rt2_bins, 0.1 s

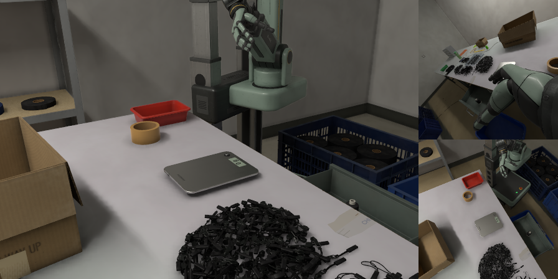R 277 -425 1084, 87 9 -48, -1 -98 -20, 96, tips 15 -12 123, 21 106 124, 4 106 125, -13 107 122. Camera 1013 -1542 1269, -61 70 -38, 76 65 -3

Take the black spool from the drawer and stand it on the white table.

0 135 125 121 127 131 128 12 128 131 128 128 125 128 128 126 128 128 126 128
